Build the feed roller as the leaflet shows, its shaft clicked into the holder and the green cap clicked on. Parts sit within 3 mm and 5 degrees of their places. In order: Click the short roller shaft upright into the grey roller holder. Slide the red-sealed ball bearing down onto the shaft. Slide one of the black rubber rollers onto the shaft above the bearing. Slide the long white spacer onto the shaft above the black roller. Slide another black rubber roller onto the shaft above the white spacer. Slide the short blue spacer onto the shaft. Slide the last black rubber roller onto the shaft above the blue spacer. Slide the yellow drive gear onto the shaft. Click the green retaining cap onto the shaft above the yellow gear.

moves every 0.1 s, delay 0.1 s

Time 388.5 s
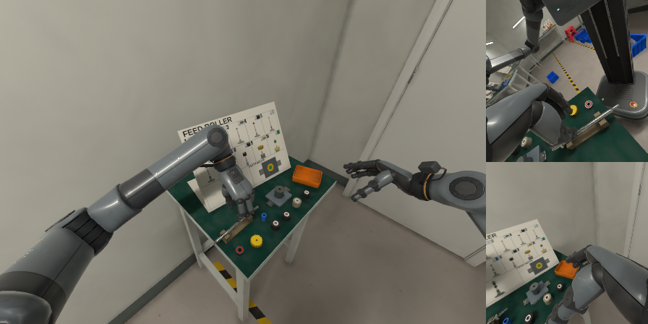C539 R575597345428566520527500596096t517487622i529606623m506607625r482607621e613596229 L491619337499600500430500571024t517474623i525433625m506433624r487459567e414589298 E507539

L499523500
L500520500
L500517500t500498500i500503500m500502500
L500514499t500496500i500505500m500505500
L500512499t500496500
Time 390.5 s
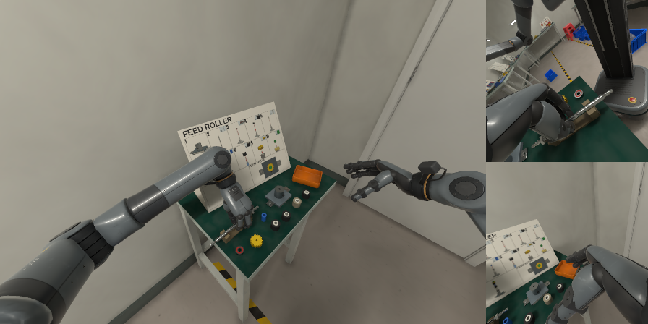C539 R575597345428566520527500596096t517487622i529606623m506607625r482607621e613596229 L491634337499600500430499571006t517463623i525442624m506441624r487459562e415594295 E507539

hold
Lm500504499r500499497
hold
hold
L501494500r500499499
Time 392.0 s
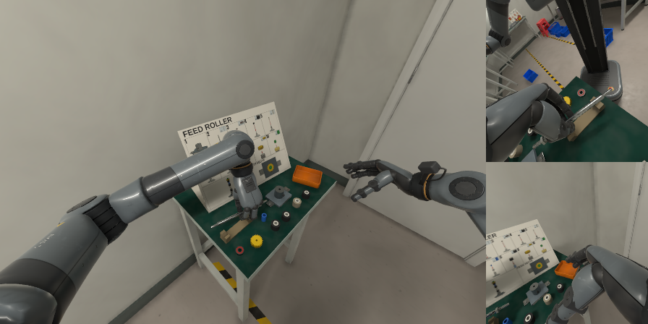C539 R575597345428566520527500596096t517487622i529606623m506607625r482607621e613596229 L495624340484597517450478583006t517463623i525442624m506441624r486457557e423583305 E507539

L509494505509513510500e516473514
L510494505509513510500e517473512
L510494505509514510500e518473511
L509494505509514510500e518475509
L509494505509513510500e519480507
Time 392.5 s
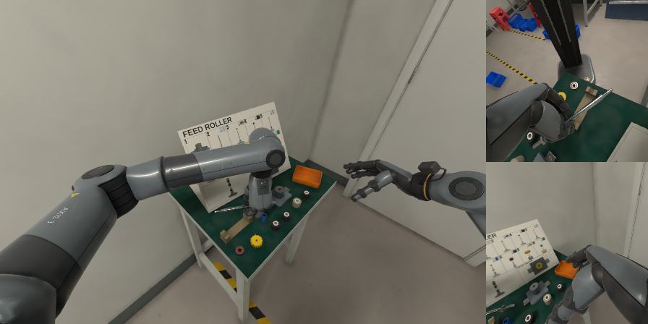C539 R575597345428566520527500596096t517487622i529606623m506607625r482607621e613596229 L499621343474590536475458587006t517463623i525442624m506441624r486457557e431569312 E507539

L509494505509513510500e520478506
L508494505509514510500e520479505
L508494505509514509500e518486503
L509495504509514510500e519484502
L508495505509513510500e518479501
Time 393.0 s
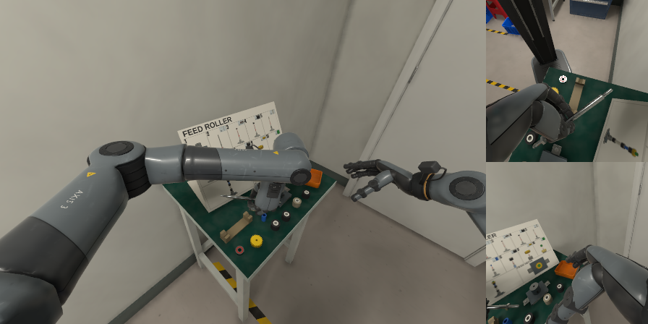C539 R575597345428566520527500596096t517487622i529606623m506607625r482607621e613596229 L504617348470575559510441580006t517463623i525442624m506441624r486457557e441558315 E507539

L508494506509513510500e517482500
L508494505509513510500
L508495504509514510500e516488499
L508494505509514510500e516482498
L508495505509514510500e516483497
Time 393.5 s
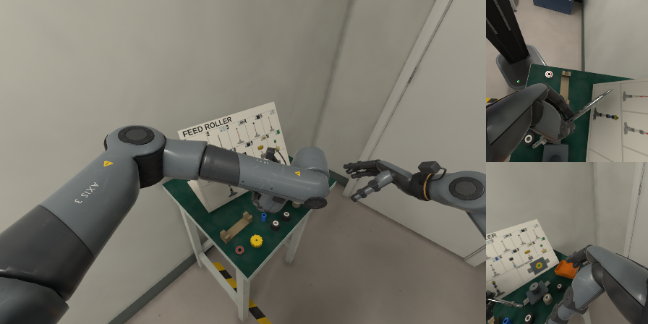C539 R575597345428566520527500596096t517487622i529606623m506607625r482607621e613596229 L508614351473560575537434565006t517463623i525442624m506441624r486457557e451550315 E507539

L507495506509513510500
L507495506509513509500
L507495506509514509500
L507495506509514510500
L507494506509514510500
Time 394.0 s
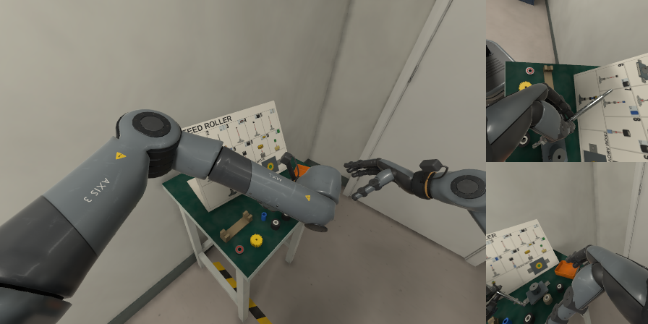C539 R575596345428566520527500596096t517487622i529606623m506607625r482607621e613595229 L513610355485542589563434542006t517463623i525442624m506441624r486457557e458543314 E507539

L507495506509513510500t502492498m500505498
L507495506509513510500
L506495507509514510500
L506495506509514510500
L506495506509513510500
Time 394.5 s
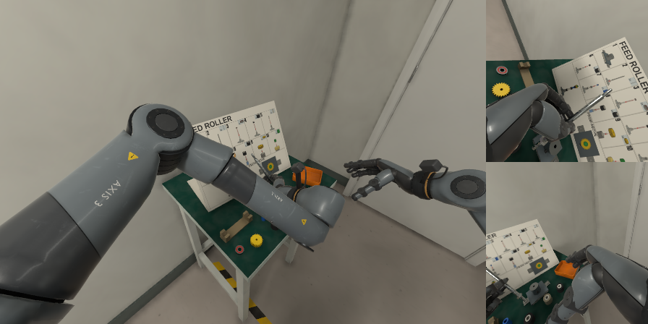C539 R575596345428566520527500596096t517487622i529606623m506607625r482607621e613595229 L517606359503526597582444512006t517464623i525442624m506442624r486457557e463540312 E507539

L506495507509513510500
L507494507509514509500
L507494507509514509500
L506494507509514510500
L506495508509514510500e500496500
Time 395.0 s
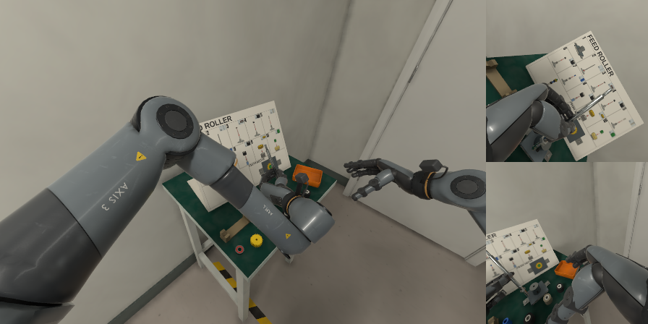C539 R575596345428566520527500596096t517487622i529606623m506607625r482607621e613595229 L522603363526511596591463479006t517464623i524442624m506442624r486457557e466537311 E507539

L506494508509513510500
R500500500 L505495507509513510500
L505495506509514510500
L504496505509514510500
L502498504508512509500
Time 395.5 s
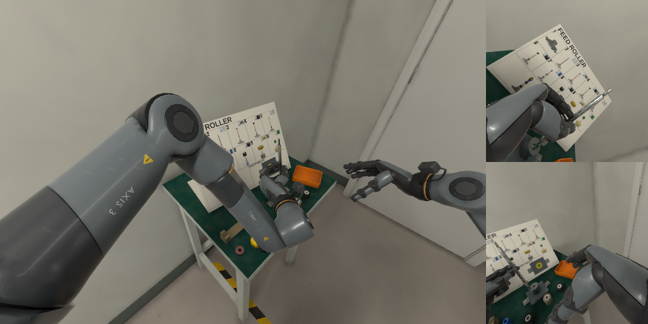C539 R575597345428566520527500596096t517487622i529606623m506607625r482607621e613596229 L526601367549502587587486452006t517464623i524442624m506442624r486457557e468535310 E507539

L502500505506509507500
L504500506504506504500e497505502
L504500503502503502500
L501500501t502490497i500505499m500503498
L500499500500501500500
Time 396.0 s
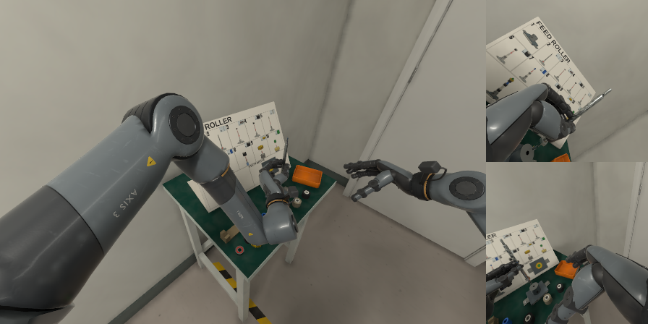C539 R575597345428566520527500596096t517487622i529606623m506607625r482607621e613596229 L529600370561500579579501439006t517464623i524442624m506442624r486457557e468535310 E507539

hold
hold
hold
hold
L501506500
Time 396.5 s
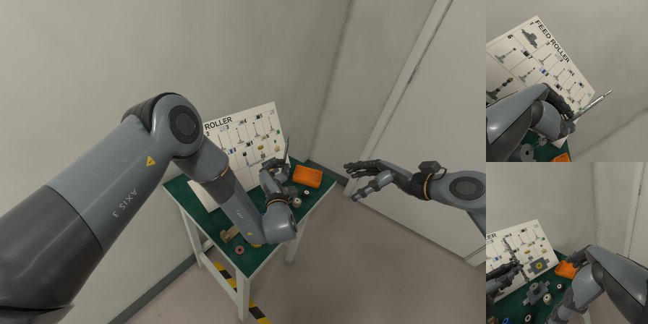C539 R575597345428566520527500596096t517487622i529606623m506607625r482607621e613596229 L529600370561501579579501439006t518464623i525442625m506442623r486457557e467535310 E507539

L501510501e499514503
L501508501
hold
L500500499
hold
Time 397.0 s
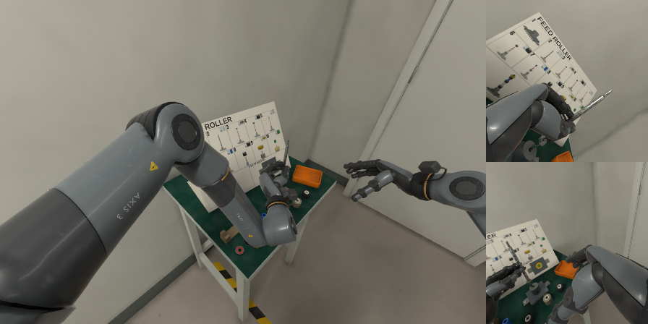C539 R575597345428566520527500596096t517487622i529606623m506607625r482607621e613596228 L529603370561501579579501439006t518464623i525442625m506442623r486457557e467538311 E507539

hold
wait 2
L500500500502500499500e499505501
L500500500503500499500e495510503
L500501500503500499500e495511503
L499501501503500499500e497510502
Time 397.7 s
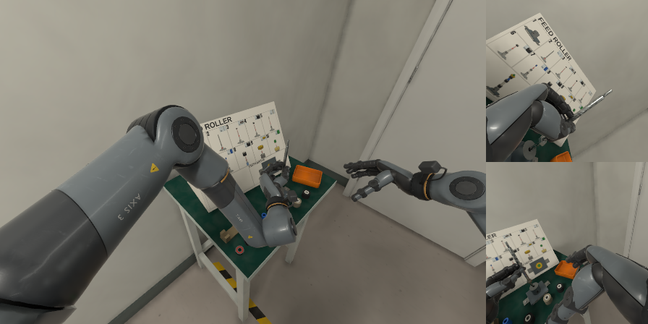C539 R575597345428566520527500596096t517487622i529606623m506607625r482607621e613596229 L529603370561498579579502439006t518464623i525442625m506442623r486457557e466541312 E507539

L499503500e497511502
L500503500e496510502
L500504500e495509502
L500504500t501491497m500503499e495510502
L499504500e498507501
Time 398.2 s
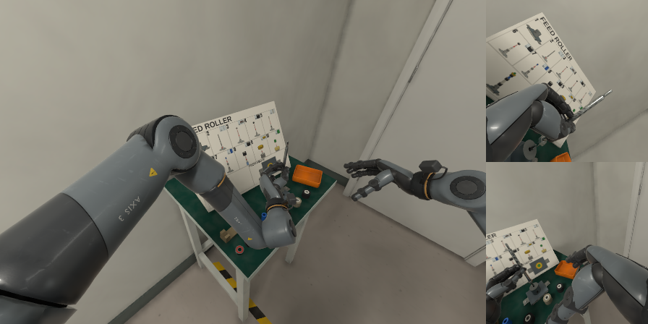C539 R575596345428566520527500596096t517487622i529606623m506607625r482607621e613596229 L529604370561496579579503439006t518464623i525442625m506442623r486457557e464545313 E507539

L499503499e500506500
Re500500500 L500502499
hold
hold
hold
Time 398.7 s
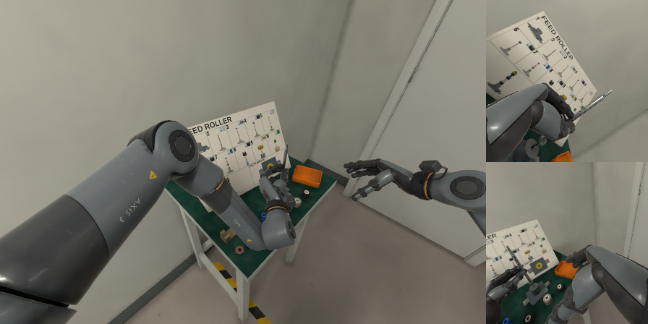C539 R575597345428566520527500596096t517487622i529606623m506607625r482607621e613596229 L529606370561496579579503439006t517464623i525442625m506441624r486457557e463548313 E507539

hold
hold
Re500500501 L500505500t502482493i499510496m500507496r500500501e498508501
L500510499e497514501
L500512499t501494498i500503499m500502499r500500501e497517501
L500511500t500501500i500499500m500499500r500500499e498514500
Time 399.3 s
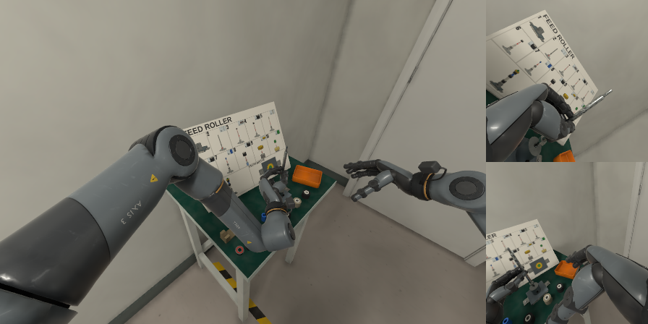C539 R575597345428566520527500596096t517487622i529606623m506607625r482607621e613596229 L529608370561496579579503439005t517463623i524442625m506442623r486457557e463551313 E507539

L500508500499500501500t500502500i500498500m500498500r500500499e495511501
L500504500497500502500t500502500i500498500m500498500e495503501
L499504499493500505500t501503500i500497500m500497500e493496502
L500504500491500507500
L500507500488500509500t500503500i500497500r500501502
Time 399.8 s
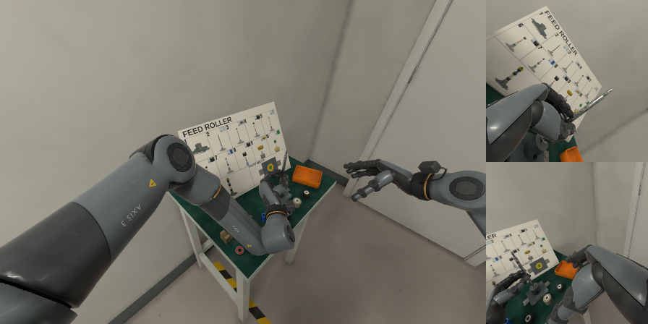C539 R575597345428566520527500596096t517487622i529606623m506607625r482607621e613596229 L529613370561502579579502439011t517466623i525439625m506439623r486458557e460554314 E507539

L501508501486500510500m500500501r500501505
L501508500486500510500i500499500m500500501r500502506
L500508500486499511500r500501506
L501507501485500511500r500501505
L501508501485500510500
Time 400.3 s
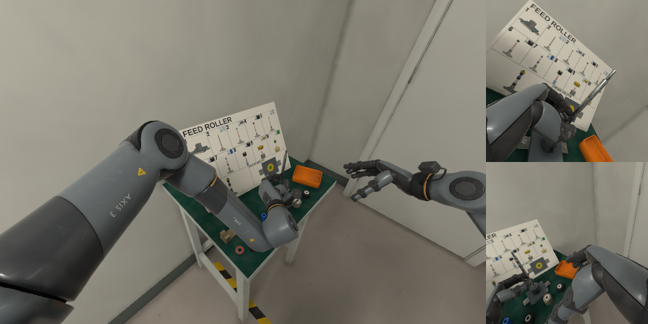C539 R575597345428566520527500596096t517487622i529606623m506607625r482607621e613596229 L529618370558529576579501439015t517469623i525436625m506438624r487459562e458548314 E507539

L501507501487500509500r500500502
L501506500489500508500t500499500i500503500m500502500
L500504500492500506500t500496500i499505500m500504500r500500501
L500502500495500504500i499506500m500505500
Li499506499m500505500
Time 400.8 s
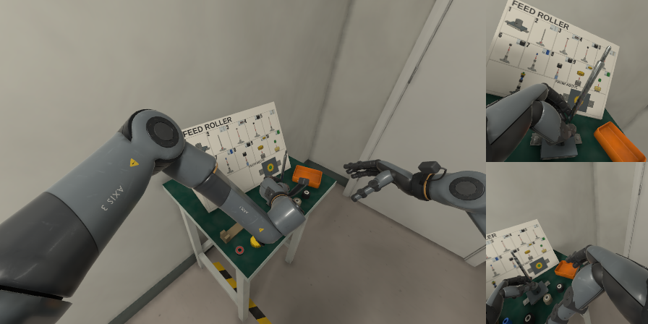C539 R575597345428566520527500596096t517487622i529606623m506607625r482607621e613596229 L529623370551556565579500439012t517468623i525439625m506439624r487460566e457543314 E507539

Lt500497500i499506499m500502500
Lt500497501i500501500m500499500
Lt500496499i500503499m500503499
Lt502483493i499510496m500510495r500500498
L500501500t504472486i499517493m500516492r500500497
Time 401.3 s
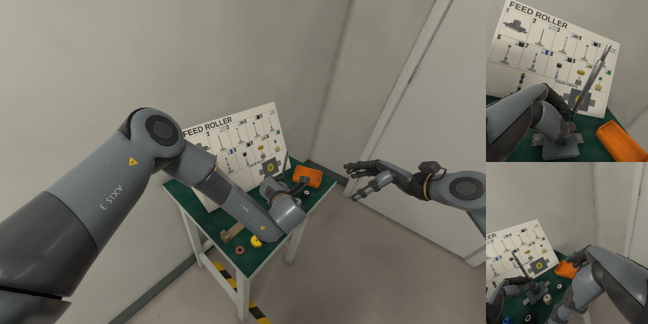C539 R575597345428566520527500596096t517487622i529606623m506607625r482607621e613596229 L529623370550558564579500439006t517464624i524442625m506441625r487460567e458543314 E507539

Lt504469484i498519492m500517491
L500503500r500500497
L501506500r500500497
L501509501
L502512501i498519491r500500497
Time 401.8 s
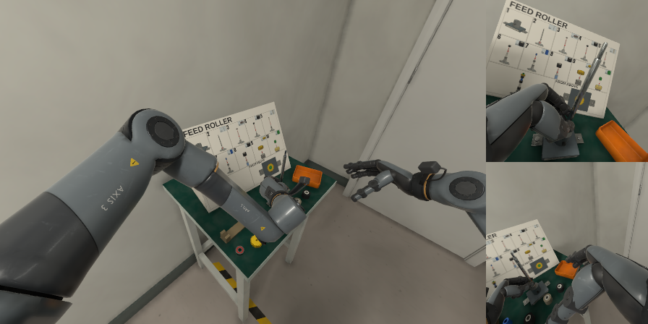C539 R575597345428566520527500596096t517487622i529606623m506607625r482607621e613596229 L529623371550558565579501439002t517462622i524443625m506443624r487460563e458544314 E507539

L502514501
L502516502
Lt504470485i499518492r500499497
hold
hold
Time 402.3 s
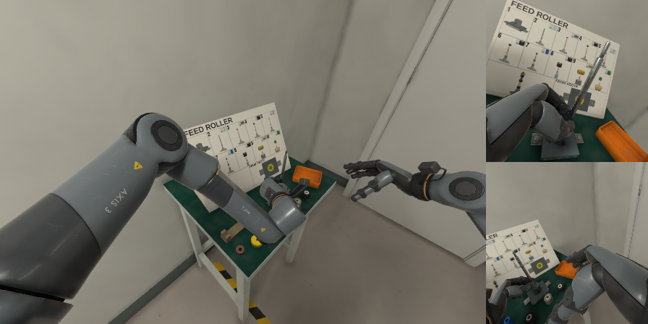C539 R575597345428566521527500596096t517487622i529606623m506607625r482607621e613596230 L530624372550556566579501439002t517462622i524444624m506444624r487460559e459545315 E507539

L501512501
L501508501r500498499
L501504500
L500500499
L500497499
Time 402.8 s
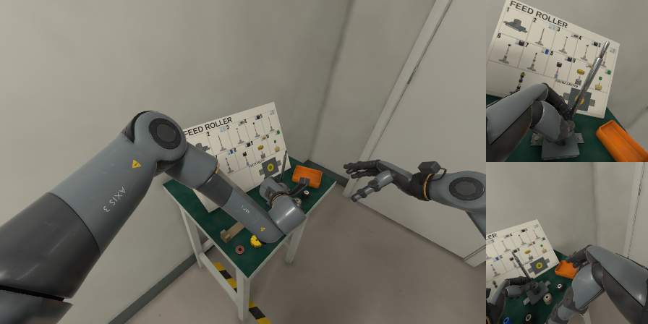C539 R575597345428566520527500596096t517487622i529606623m506607625r482607621e613596229 L530624371550557565579501439002t517462622i524444625m506443624r486457556e458544314 E507539

L500495499
hold
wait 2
L500497499t503484494i499509496m500509496
L500499499t501500500i500501500m500501500
Lt500501500i500499500m500499500
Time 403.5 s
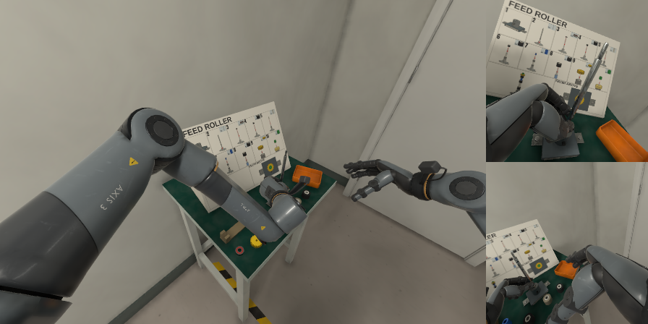C539 R575597345428566520527500596096t517487622i529606623m506607625r482607621e613596228 L529623370550558564579500439002t516462622i524444625m506443624r486457556e458543314 E507539

Lt500501500i500499500m500498500
Lt500501500i500498500m500498500
Lt500502500i500498500m500497500
Lt500509500i501491499m500491500r500502504
Lt501509501m500489500r500503506
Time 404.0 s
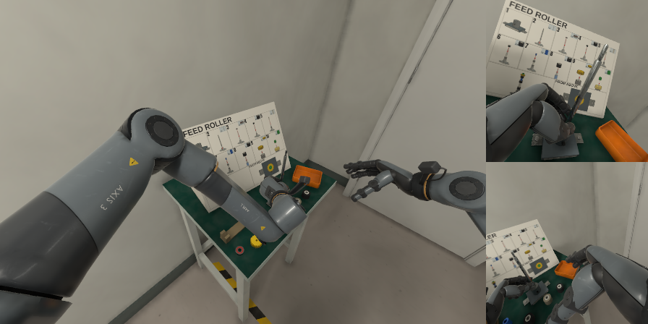C539 R575597345428566520527500596096t517487622i529606623m506607625r482607621e613596229 L529623370550558565579500439009t516465623i525440625m506439624r486457556e458543314 E507539

Lm500493500r500502507
Li500497500m500498500r500501506
L499501499t500502500m500501500r500500504
Lr500500503
hold
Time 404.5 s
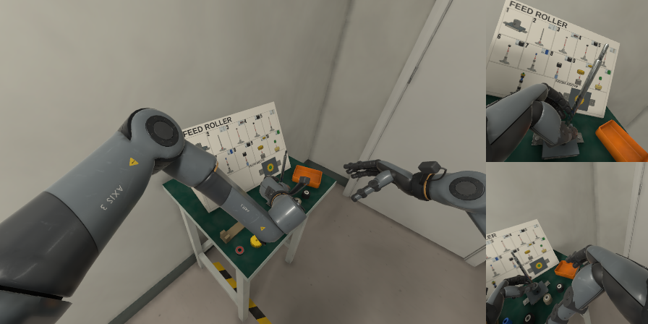C539 R575597345428566520527500596096t517487622i529606623m506607625r482607621e613596229 L529623370550558564579500439026t517474624i525432624m506431624r487460565e458543314 E507539

hold
L497496497
L494492493
L490486487
L487484483
L488487485
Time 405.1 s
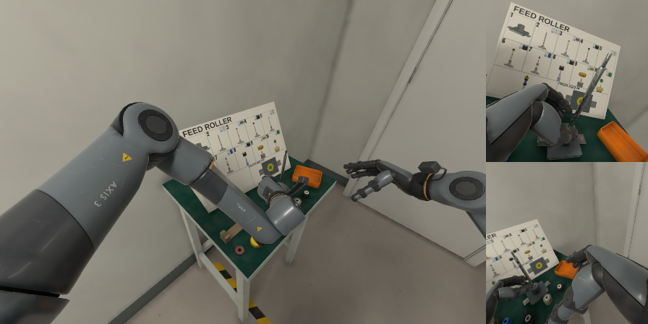C539 R575597345428566520527500596096t517487622i529606623m506607625r482607621e613596229 L528621368550558564579500439026t517474623i525432624m506432624r487460566e455540314 E507539

L491493489
L496497495
hold
L500500500
hold
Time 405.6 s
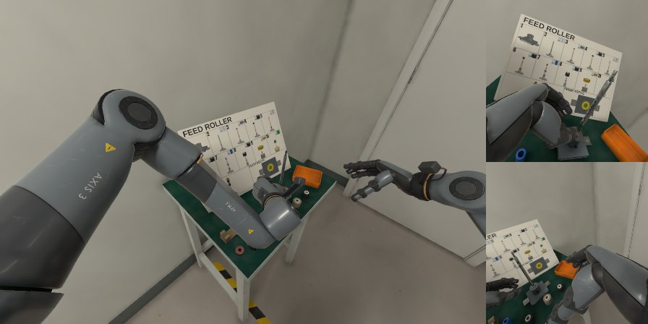C539 R575597345428566520527500596096t517487622i529606623m506607625r482607621e613596229 L523616362550558565579500439026t517474623i525432624m506432624r487460566e451536314 E507539

hold
Lt500504501i501495502m500504498
Lt500516502i502483503m500516487
Lt500528501i502474502m500523470
Lt501530499i503470498m500519459
Lt500524496i502479496m500508466
Lm500502483
Lm500501494
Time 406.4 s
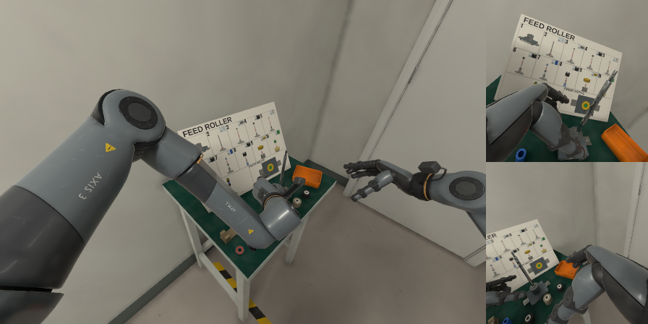C539 R575597345428566520527500596096t517487622i529606623m506607625r482607621e613596229 L523617362550558565579500439058t517503624i528401626m506456588r487460566e451536314 E507539

Lm500500497
hold
hold
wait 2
L498501495499498500500t500496501i500501500
L495502490497497501500t500486502i499507501
